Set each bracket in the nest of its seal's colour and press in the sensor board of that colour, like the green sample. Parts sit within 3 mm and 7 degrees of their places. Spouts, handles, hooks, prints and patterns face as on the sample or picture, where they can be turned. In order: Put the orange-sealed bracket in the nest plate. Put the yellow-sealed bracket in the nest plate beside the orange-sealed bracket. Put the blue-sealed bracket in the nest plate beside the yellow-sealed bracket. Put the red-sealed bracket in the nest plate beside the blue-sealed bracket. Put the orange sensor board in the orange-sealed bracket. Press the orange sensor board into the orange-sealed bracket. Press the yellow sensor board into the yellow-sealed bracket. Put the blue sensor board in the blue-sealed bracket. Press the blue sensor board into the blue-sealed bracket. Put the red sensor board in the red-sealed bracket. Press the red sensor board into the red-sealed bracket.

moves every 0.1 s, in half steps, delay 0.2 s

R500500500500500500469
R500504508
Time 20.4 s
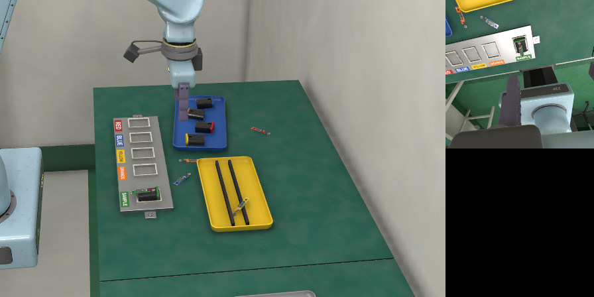C532 R481675572500600500517500401072e415583547

R502512522500498500500
R505526546500478500500
R507538569500448500500
R509546583500424500500
R510550587500410500500
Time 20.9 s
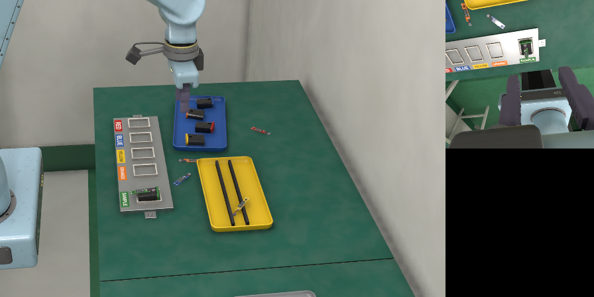C532 R481680582499600500536501407041e421585550

R509552591500402500500
R509550591499402498500
R507550592499400498500
R508550589500402500500
R509550591500400500500
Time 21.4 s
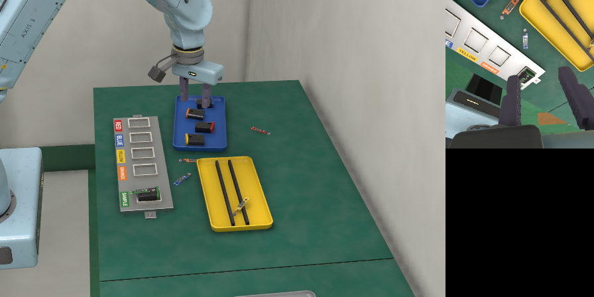C532 R484694607500600499596500471041e438596558

R508550589502402499500
R509550591502402499500
R511550590500402500500
R509550591499400498500
R508550589501402498500
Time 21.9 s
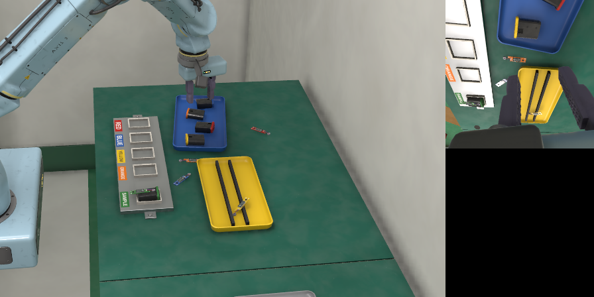C532 R486708632499600500579501561041e454613571

R508552587500408500500
R509552583500422500500
R506544567500448500500
R503534541500478500500
R503520518
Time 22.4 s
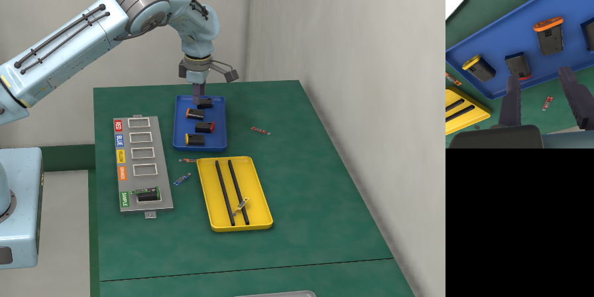C532 R488722654500600500514500599041e461633587

R502508506502500499500
R500502500
hold
hold
R499506502
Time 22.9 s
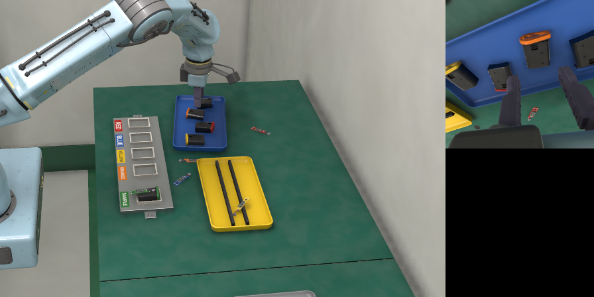C532 R488725657500600500512500599041e461636589

R496518507
R494534510
R494544508500498500500e509530510
R495542505e510530507
R499528502
R498514501
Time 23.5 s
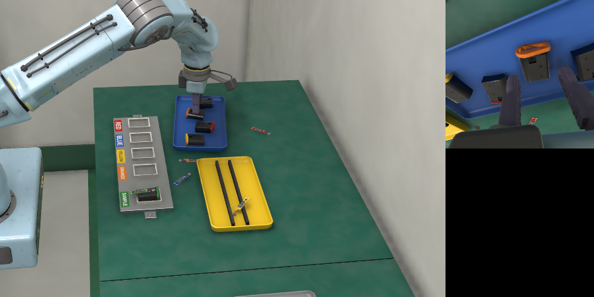C532 R487732658500600500511500599041e463642591

hold
hold
R500500500500500500487
hold
hold
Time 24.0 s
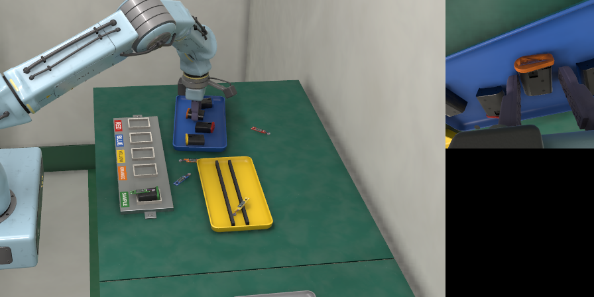C532 R486735659500600500511500599041e463643591

hold
R500496500
R500482500500500500495
R498466494500506500500
R489450474500526500500
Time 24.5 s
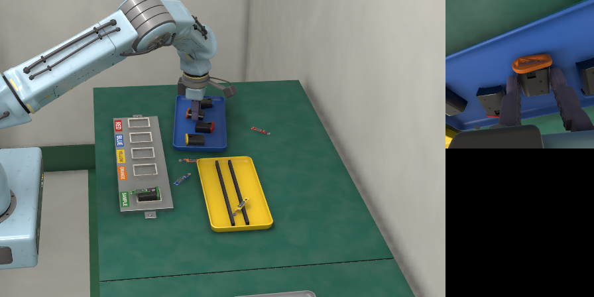C532 R486734659500600500511500599032e463642591

R477446456500548500500
R472458444500572500500e459414480
R471480440500586500500e448420494
R471490440500592500500e457436489
R470496438501596502500
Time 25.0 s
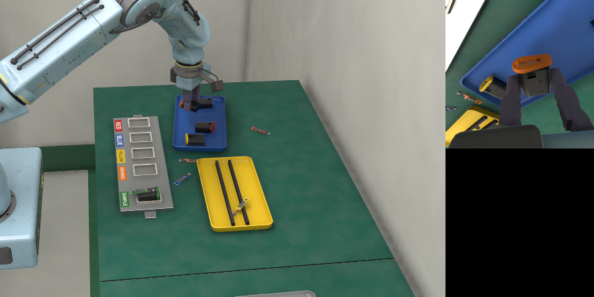C532 R481723647501600500560499580032e455623586

R470498436501598502500
R467500434500598500500
R467500432500600500500
R467500434500600500500
R470500436498598501500
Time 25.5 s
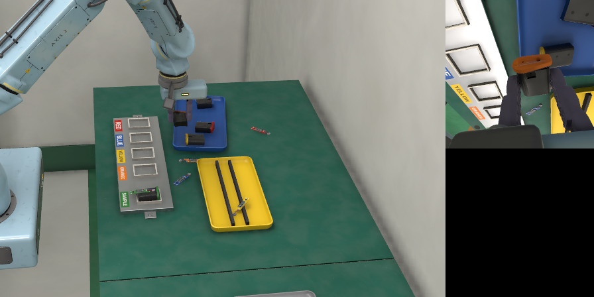C532 R472722629500600501600500499032e445609582

R467500434499600502500
R467502434501600502500
R470504436500596500500
R470512436500594500500
R468520438500586500500
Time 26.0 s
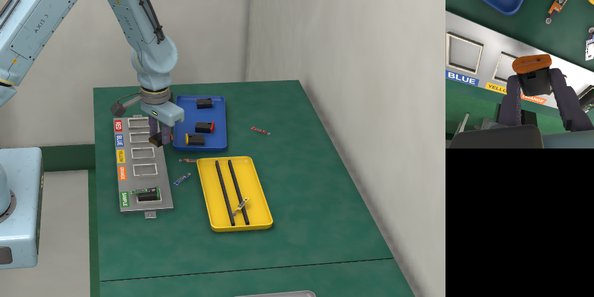C532 R463723610500600500557500418032e435601581

R479528456500558500500
R490530480500524500500
R498522492
hold
hold
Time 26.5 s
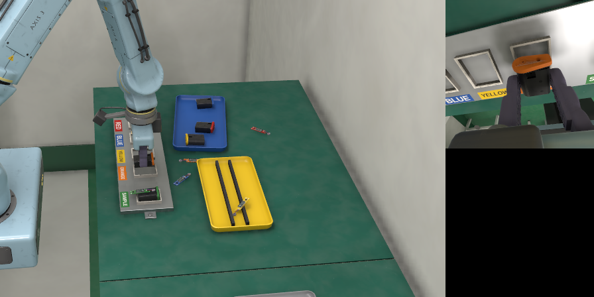C532 R459729601500600500516500401032e435602582

hold
R502510501498500501500
R506522500498498501500
R504524501
R502518501
hold
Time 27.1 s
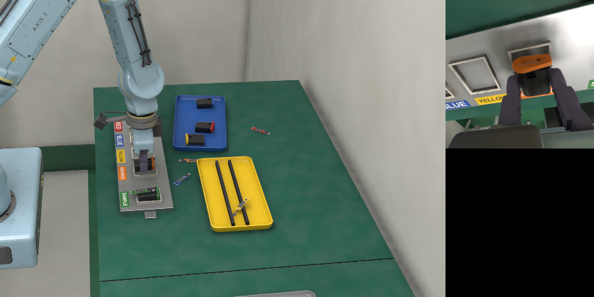C532 R460732601500600499517499401032e437605584

R500502500
hold
hold
R500502500498500501510
hold
R500502500500500500500
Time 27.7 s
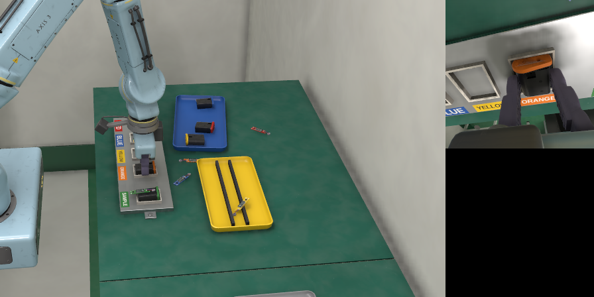C532 R460734601500600499517499401032e438606585

hold
R500494500
R499478502
R509462516
R530454539500502500500
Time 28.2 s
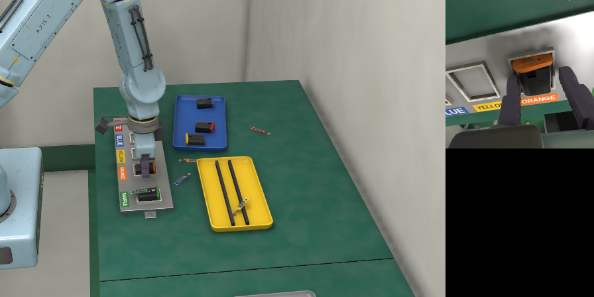C532 R460733601500600499517499401042e436604584

R548464561
R561480576500504500500
R567494583
R567500583502504499500
R566506581502506499500
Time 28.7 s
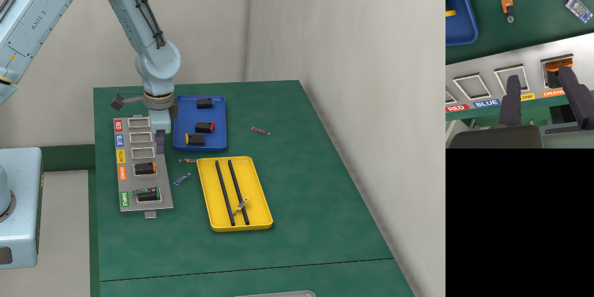C532 R471724616500600499514499401042e436606589

R564512580
R551520565500502500500
R530526539
R513522515
R504510505
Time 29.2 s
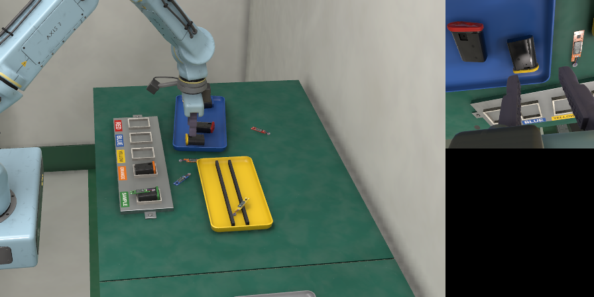C532 R487727636499600499511499401042e443620599

hold
hold
hold
R500500500500500500496
hold
R499508498
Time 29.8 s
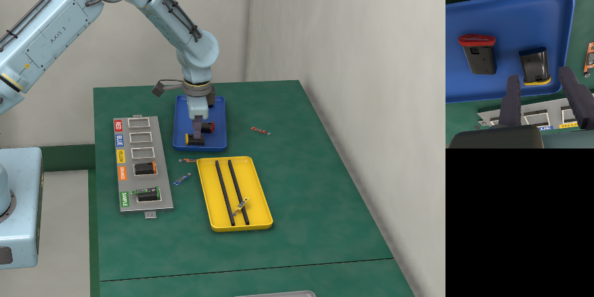C532 R487729637500600500511500401042e443621599

R501522498
R501530498
R499526498
R499516498
R500508500
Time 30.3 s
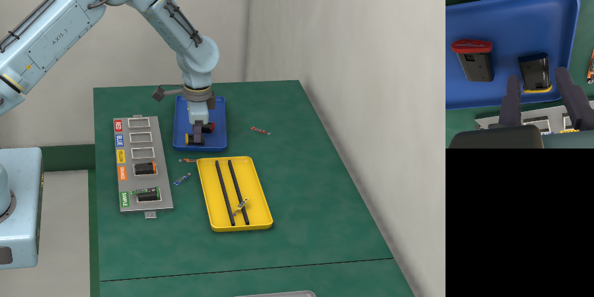C532 R488734637499600500511500401038e445624600

hold
hold
hold
R500498500502500499491
hold
hold
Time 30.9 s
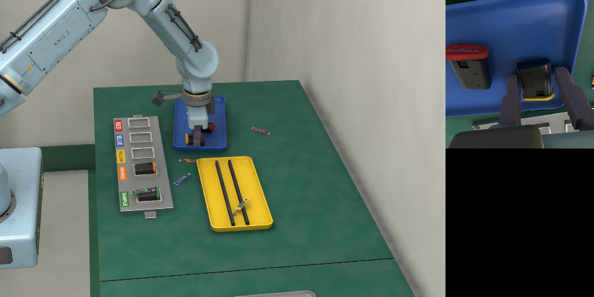C532 R487735637500600500511500401038e445625600

hold
R500492500
R500478500500500500495
R494466493500486500500
R481456483498462501500
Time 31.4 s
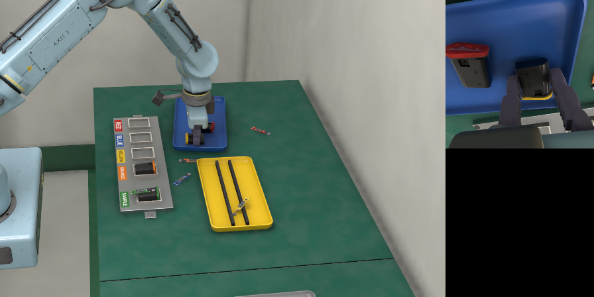C532 R487734637500600500511501401032e445623599

R473458476498436501500
R473472476500418500500
R473486476500408500500
R470492475500406500500
R470494475500406500500
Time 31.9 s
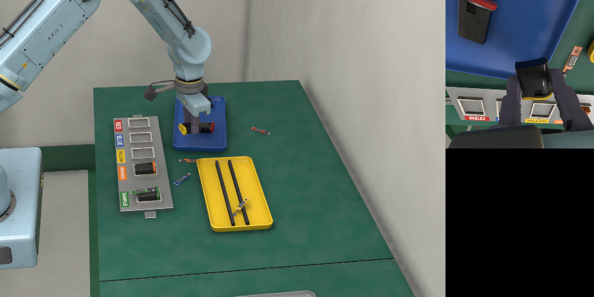C532 R482725631500600500561500421032e443613590

R470496473498404501500
R470498475500406500500
R470500475500404500500
R470500473500404500500
R470500473500406500500
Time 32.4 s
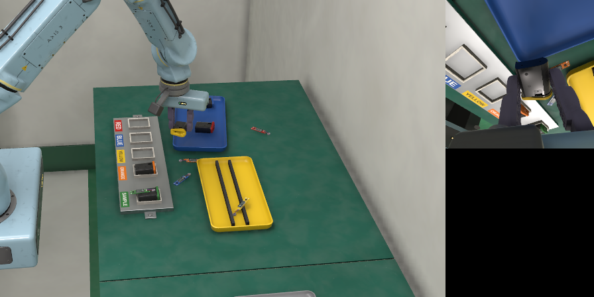C532 R473723624500600500600500500032e446609579

R470502473498406501500
R470504475498406501500
R470504475501406502500
R472504475501406502500
R472508475500406500500
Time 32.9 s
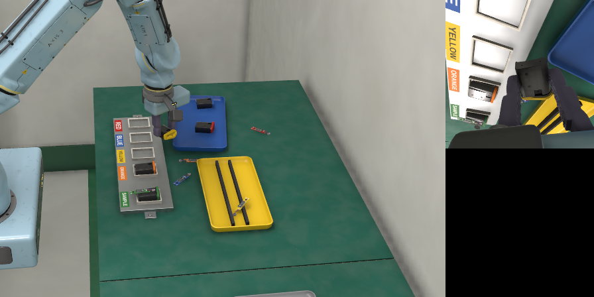C532 R465724617500600500561500579032e448607570

R470514475500408500500
R476518480500428500500
R486524485500460500500
R492522494498484501500
hold
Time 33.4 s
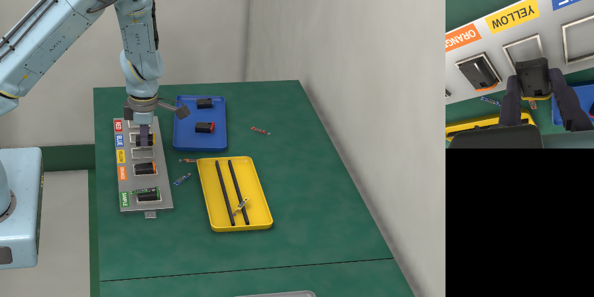C532 R458727611500600500488500599032e451608566

R500502500500500500500
hold
hold
R501510498
R501520498
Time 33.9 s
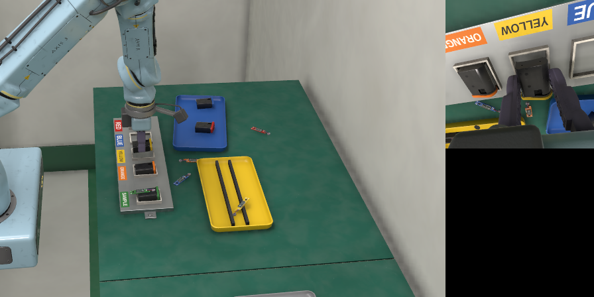C532 R457729610500600500483500599032e451609567

R502522499
R500516500
R500508500
hold
hold
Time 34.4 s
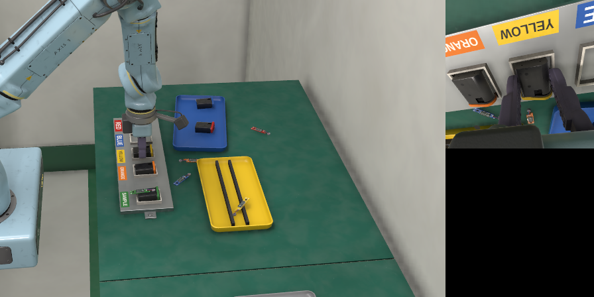C532 R458734610500600500484500599032e453611569

R500502500500500500510
hold
hold
hold
R500494500
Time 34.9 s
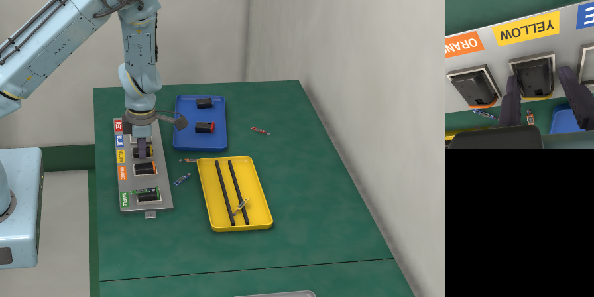C532 R458734610500600500484500599042e453611569

R501480498
R507464509
R517452531
R530458556
R541478574
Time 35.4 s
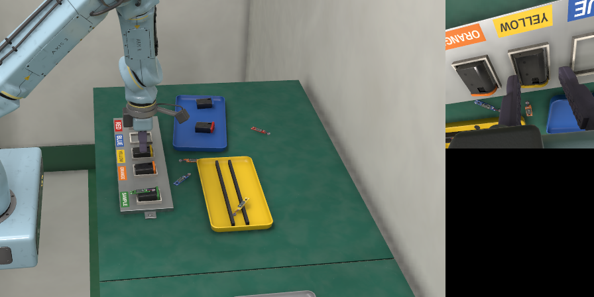C532 R460726613500600500484500599042e451609566

R546492585500502500500
R548498588
R546500589
R548502588500502500500
R548500588
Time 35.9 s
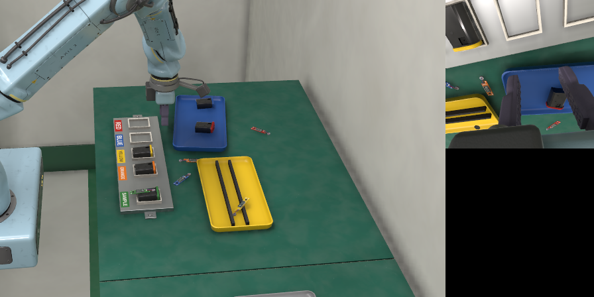C532 R472723635500600500485500599042e456618576

R548500588
R548500588
R547502587499502498500
R546506583
R543514579
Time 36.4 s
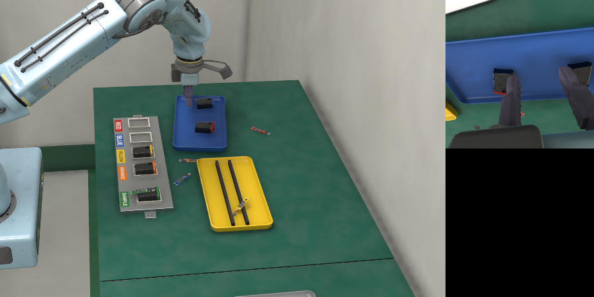C532 R485723660499600499486501599042e458635592

R534522561502502499500
R520526536
R511522516
R503512503
hold
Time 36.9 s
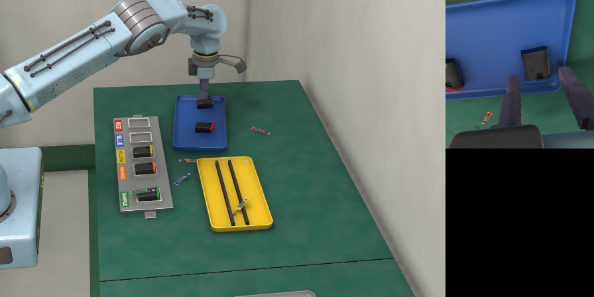C532 R492729674499600500487500599042e457651605

hold
hold
R500500500500500500496
hold
R501506502
R499520504
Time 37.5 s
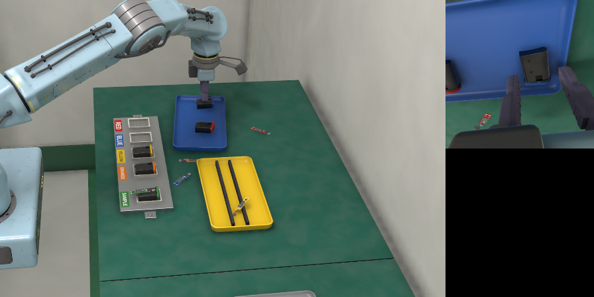C532 R492729674500600500487500599038e457651605

R499528504
R498526501
R500518500
R500508500
R500502500
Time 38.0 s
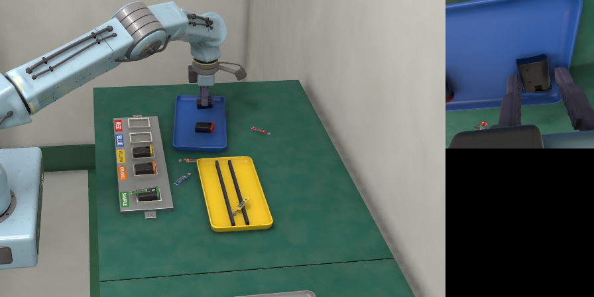C532 R492735674500600500487500599038e457655606

hold
hold
R500500500499500498491
hold
hold
hold
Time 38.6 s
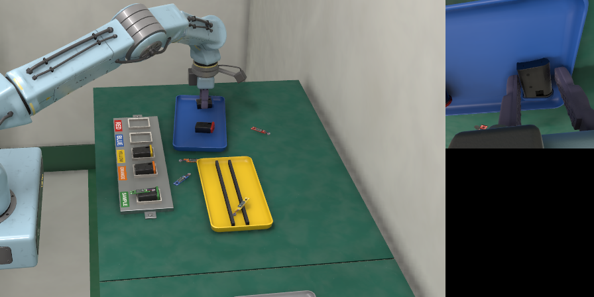C532 R492735674500600500487500599033e457655606

R500494500
R500480500500500500495
R493462491
R480446474
R464446454501498502500
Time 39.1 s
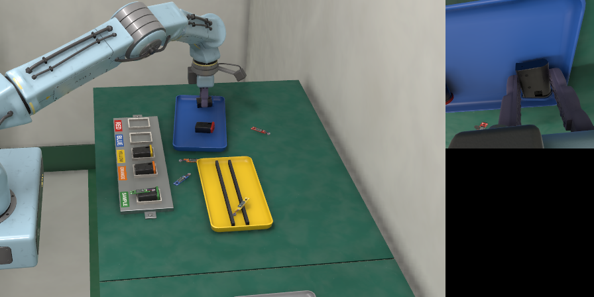C532 R492732674501600500487500599032e457651605

R450464439e504416439
R443482431500498500500e503424437
R440494425
R439498422500498500500
R439500422
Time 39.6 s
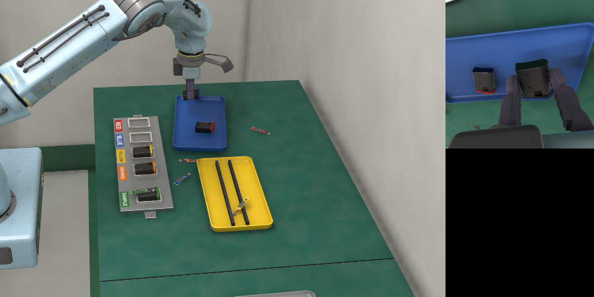C532 R480722659501600500486500599032e457629590

R437500422499498502500
R437502424
R440508425500498500500
R443518429500498500500
R455526444
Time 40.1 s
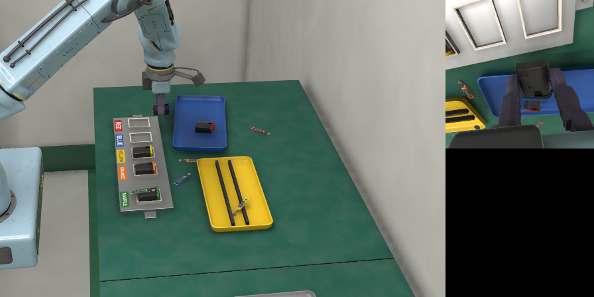C532 R463723638500600500484500599032e452614578

R474532468
R491526490
R498514499
hold
R500500500500498500500
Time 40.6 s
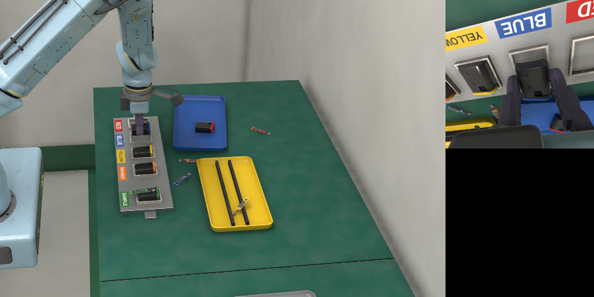C532 R455729628500600500484500599032e451613578

hold
hold
R499508498497502497500
R499518498496502495500
R500522500
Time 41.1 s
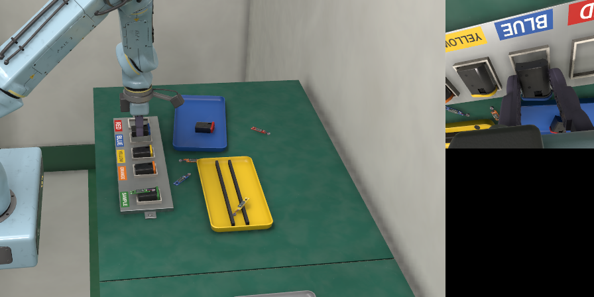C532 R455730627501600500483500599032e451614579

R501518498
R500510500
hold
hold
R500502500498500501510
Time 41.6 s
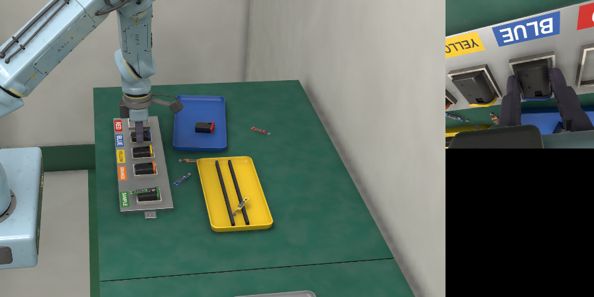C532 R455733627503600499484502599032e451615581

hold
hold
hold
R500494500
R499480498
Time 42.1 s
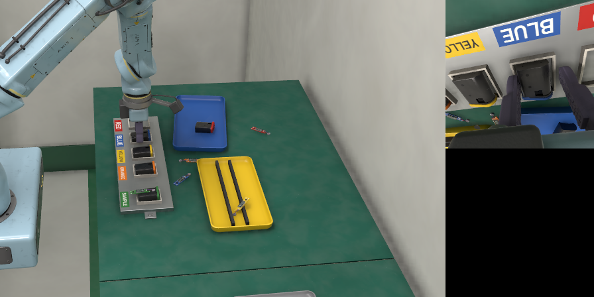C532 R455734627502600498484502599042e451615581

R513466503500502500500
R535458515500508500500
R559464527502514499500
R578480534502518501500
R589494537501522502500
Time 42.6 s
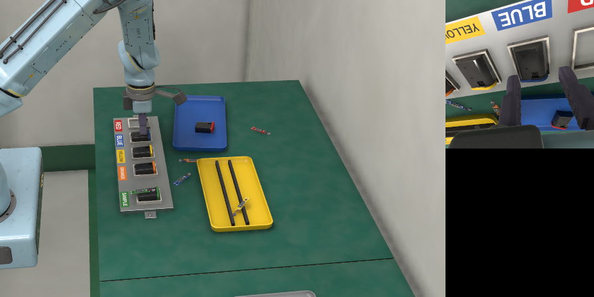C532 R460726629502600498488502599042e451613577

R592500539501524502500
R590504539502524501500
R587512536502522501500
R566520529502516499500
R536524517
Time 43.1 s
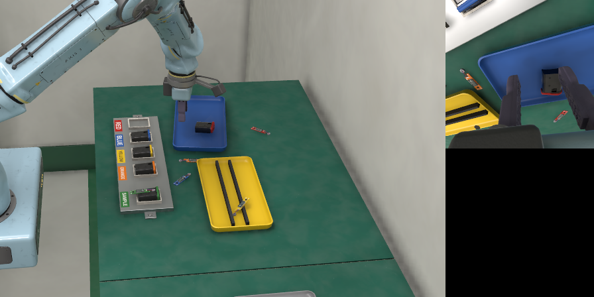C532 R484725640500600500509500600042e460626580

R516520506500502500500
hold
hold
hold
hold
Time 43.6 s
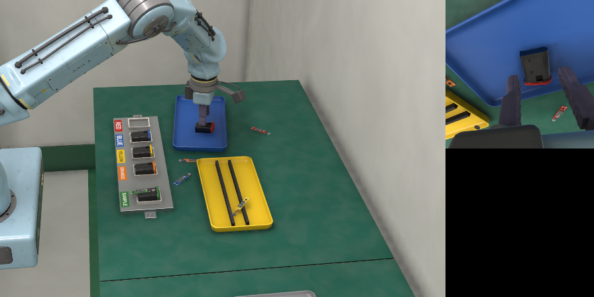C532 R491729643500600500515500599042e463632582

R501514504
R500528506
R499530504
R498522501
R500510500
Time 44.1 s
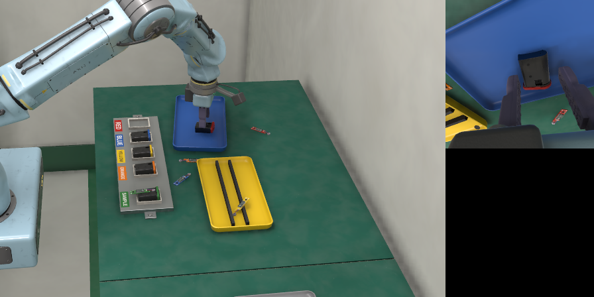C532 R492733644500600500515500599042e463635584

R500504500
hold
hold
R500500500500500500487
hold
hold
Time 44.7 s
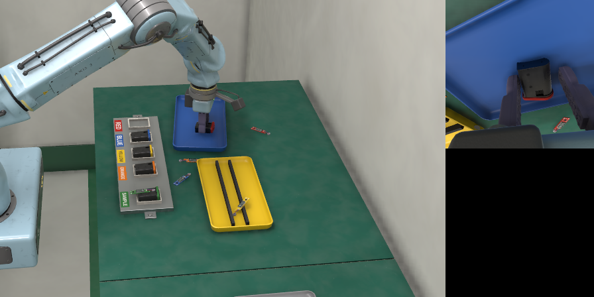C532 R491735644500600500515500599041e464635584

hold
R500494500
R500480500500500500495
R484462500500498500500
R459448501500494500500
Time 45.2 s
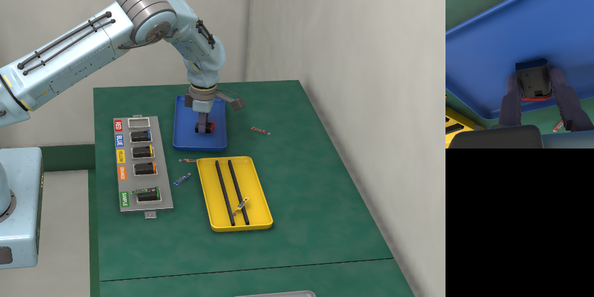C532 R491734644500600500515500599032e463634583

R434450502500486500500
R416468503500480500500
R405488504500478500500
R400498505500476500500
R401506503500476500500
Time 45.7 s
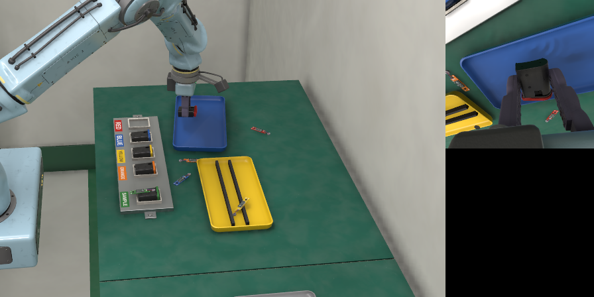C532 R476724644500600500503500600032e455621582

R407516503500478500500
R428524503500484500500e486500518
R463526502500492500500e500510515
R485522500e503512512
R496510501e502506506
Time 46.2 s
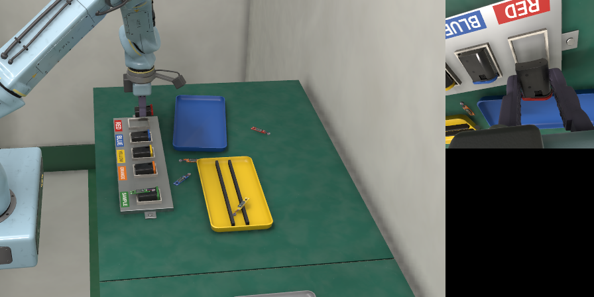C532 R452727645501600500484500599032e450618587

Re501502502
hold
hold
R499512498
R499520496502500499500
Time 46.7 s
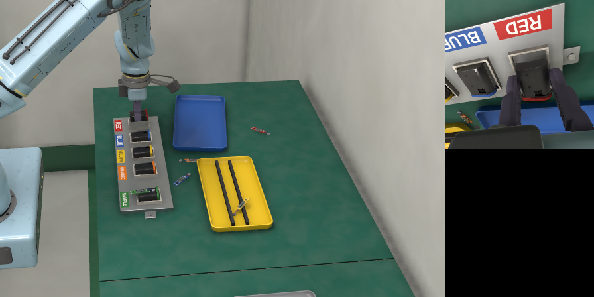C532 R452729645501600500483500599032e450619588

R499520498
R501516498
R502510499
hold
hold
